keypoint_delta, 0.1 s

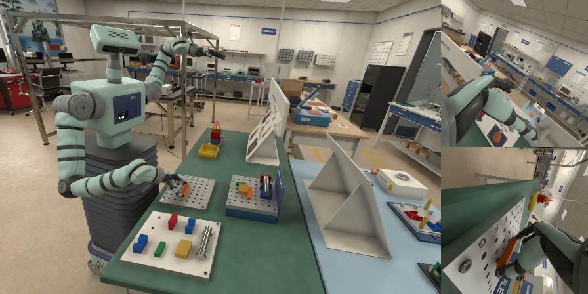R -116 516 712, 78 61 -13, 16 0 99, 44, tips 13 2 105, 12 79 105, 5 38 53. L -16 15 1155, 70 28 -65, -68 0 -73, 81, tips 13 10 103, 18 -89 104, 3 -89 105. Base. Camera 548, 3 41 91, 100 -7 0

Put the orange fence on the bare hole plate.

R500505499503498515498499485t501512500i500488501m500500500 L500500500 B500500500
